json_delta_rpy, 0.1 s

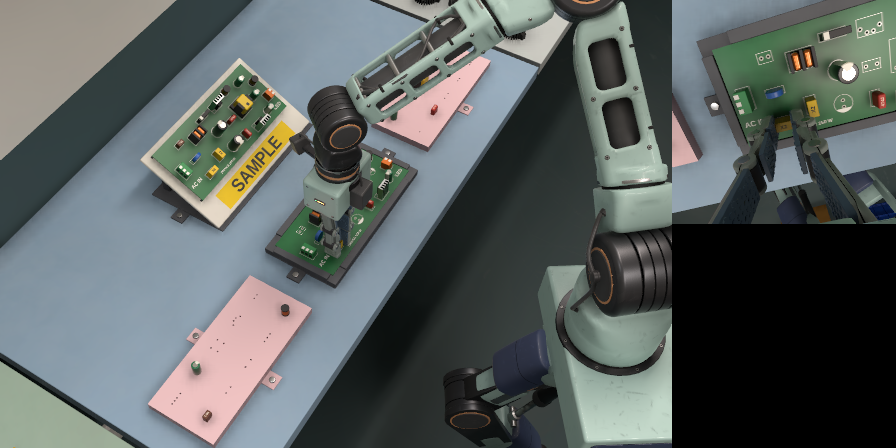R 402 -209 41, 0 0 -100, -56 -83 0, 17. Base. Camera 432 569 1158, -2 -59 -81, -100 4 0

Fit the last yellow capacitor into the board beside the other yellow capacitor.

{"arm": {"position": {"x": 0.0, "y": 0.1, "z": 0.4}, "grip": 0.20}}
